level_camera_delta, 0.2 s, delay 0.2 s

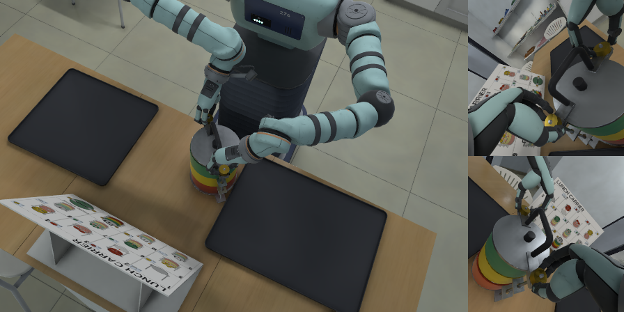R 5 943 655, 0 100 0, -54 0 -84, 19, tips 13 24 104, 20 57 105, 6 54 105. L 52 940 496, 0 100 0, 100 0 6, 26, tips 21 -21 104, 21 -60 106, 3 -58 105. Base. Camera 1125, 7 87 49, 100 -8 0

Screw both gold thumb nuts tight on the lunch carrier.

R500500500500500500499t500499500i500501500m500501500 L500500503500500500501t494501501i499500500m502499501 B500500500
